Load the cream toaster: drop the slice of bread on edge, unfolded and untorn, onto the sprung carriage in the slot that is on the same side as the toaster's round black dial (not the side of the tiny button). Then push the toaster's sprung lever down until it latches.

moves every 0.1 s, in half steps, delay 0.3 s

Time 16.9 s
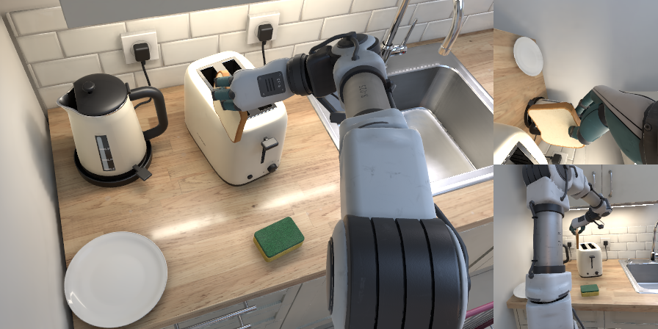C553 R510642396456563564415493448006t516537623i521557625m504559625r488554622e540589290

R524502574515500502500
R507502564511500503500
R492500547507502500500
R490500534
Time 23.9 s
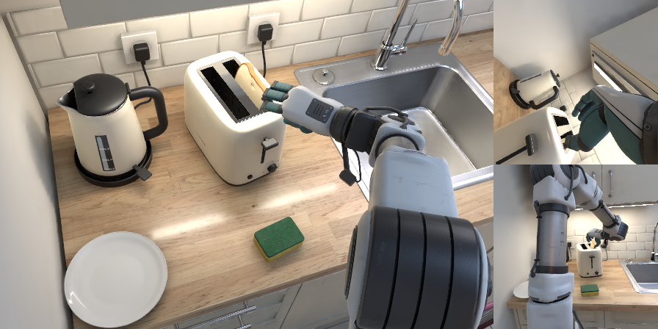C553 R531658395467572561420444522038t515520624i521574625m504574625r488574621e547585282

R511516477481528519500
R507532484482528520500
R502546492482526520500
R500556500484522517500
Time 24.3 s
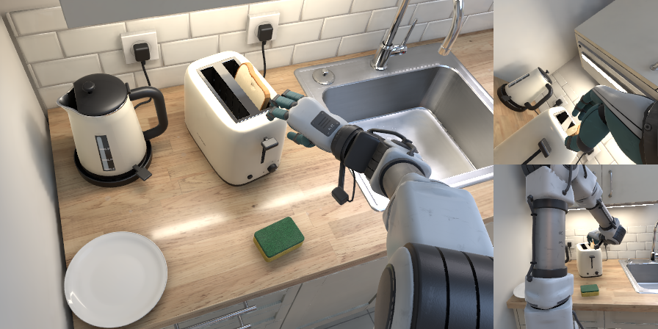C553 R534660389468575558435438544041t515519624i521575625m504575625r488575621e551583273

R500558504487520513500
R499548506489516509500
R500532504494510506500
R501514502498504504500
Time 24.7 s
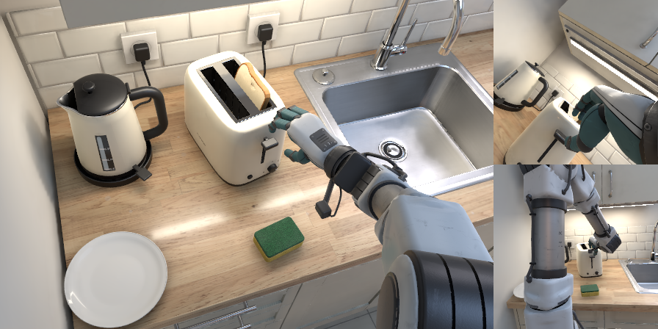C553 R534670388468578554453438562041t515518624i521575625m504575625r488575621e548584277

hold
hold
hold
R503504498
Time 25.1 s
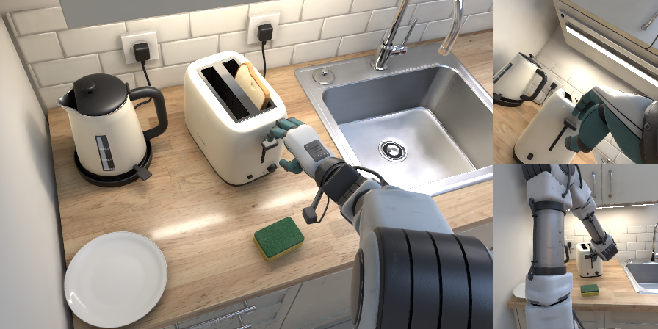C553 R533677389468579553459438567041t515518624i521575625m504575625r488575621e545585281

R503514498
R502524499
R502530499
R503542498
R503552498
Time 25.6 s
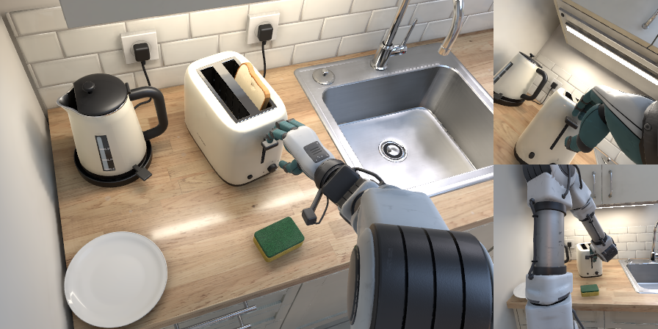C553 R533679388468579553459439567041t515518624i521575625m504575625r488575621e544586284

R502560499
R502558499i499500500
R502550499
R502542499m499497500
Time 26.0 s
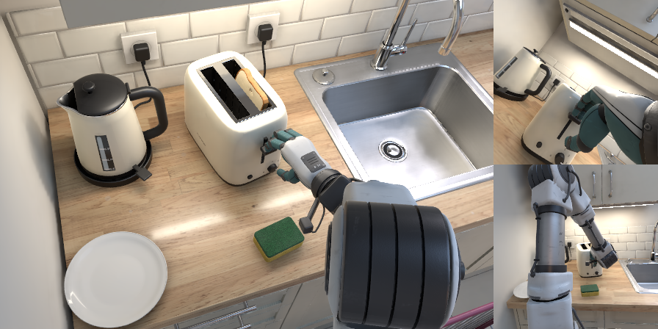C553 R533688388468579553459438567042t515518624i522575625m504576625r488575621e539590293

R502534499m499497501
R502528499i500499500
R504514500
R503506498
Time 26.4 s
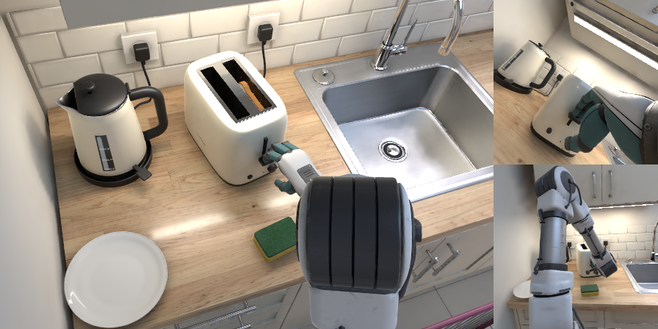C553 R533697388468578553459438567043t515518624i521576625m504576625r488575621e535595302

Rm500498500
hold
R502500499t500498500i500502500m501499500r500502500
R504490495
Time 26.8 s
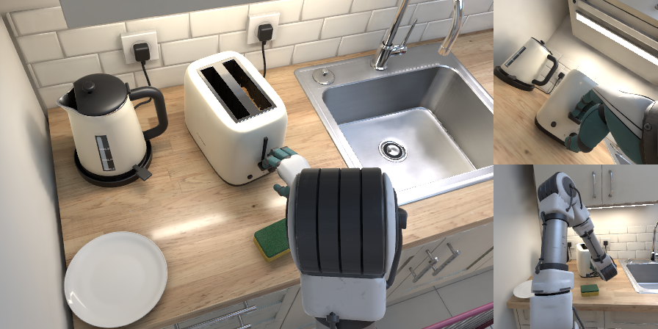C553 R533699388468578554459438567043t515518624i521575625m504577626r488575621e535596304

R508478490t500495500i501506500m501502500r500505500
R513460483i500504500m500503499
R518444475t501495500i500505500m500506500r500506500
R524430462501500502500t501493500i500506500m500508500r500508500
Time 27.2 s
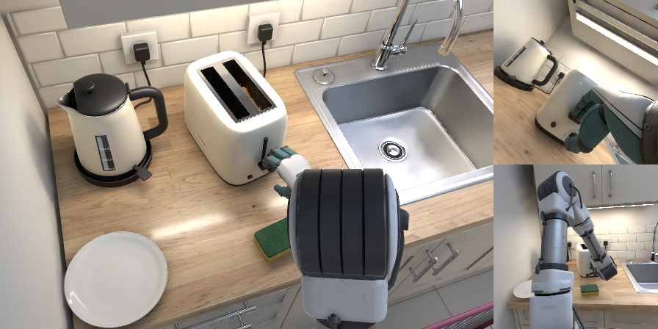C553 R534698387468579553459438567046t514516624i521578625m504577626r488578621e536594302

R530422453t500495500i500504500m500505500r500505500
R532422452501500502500t500491500i500508500m500508500r500508500
R528432457501500502500t500495500i500504500m500504500r500504500
R521450469501500502500t500493500i500507500m500507500r500507500
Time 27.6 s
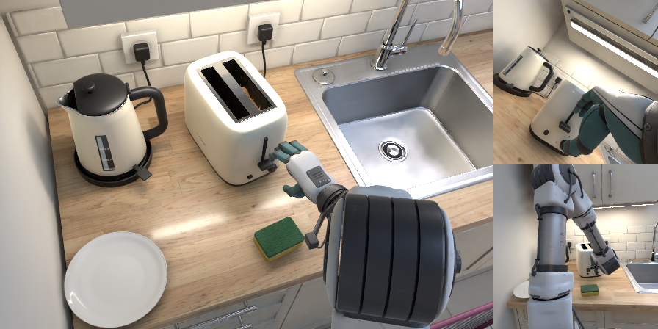C553 R538685381468578553459438567061t515509624i521585625m504585625r488586621e545586285

R514462477501500502500r500504500
R510478489
hold
hold
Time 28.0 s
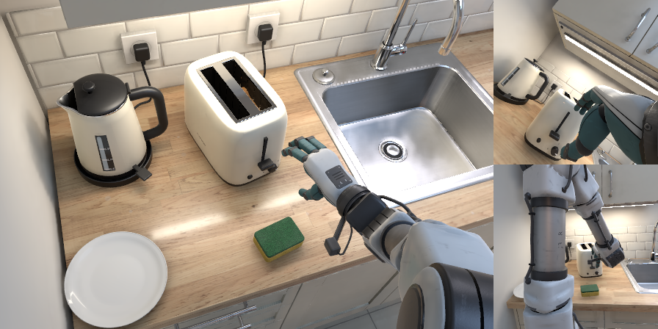C553 R542675374467578554460437567076t515501624i521593625m504592625r488593622e554582269

R502498499
hold
hold
hold
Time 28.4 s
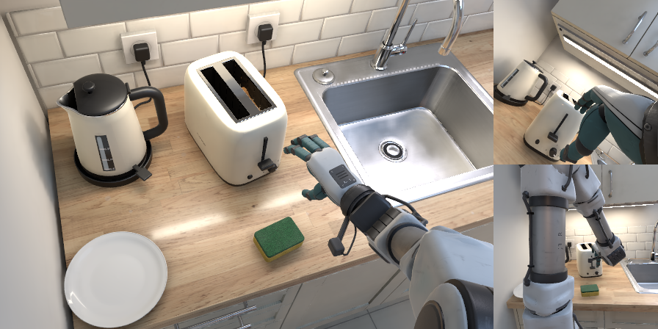C553 R542674374467578554460437567078t515500624i521593625m504593625r488594622e555582267

hold
hold
hold
hold
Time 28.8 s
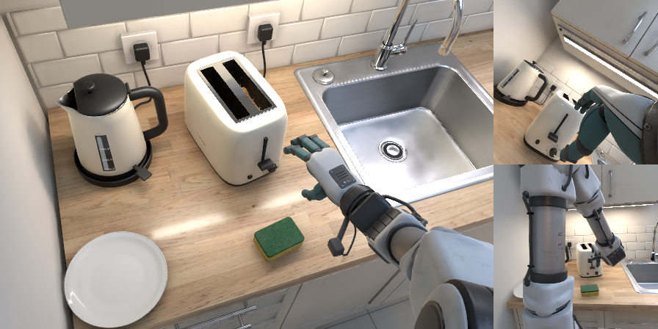C553 R542674374467578554460437567078t515500624i521593625m504593625r487594622e555582267

hold
hold
hold
hold
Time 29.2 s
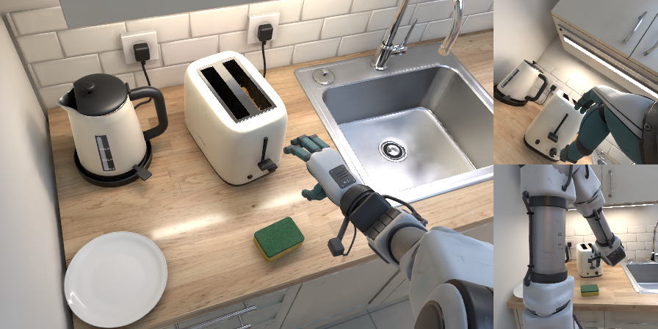C553 R542674374467578554460437567078t515500624i521593625m504593625r488594622e555582267

done
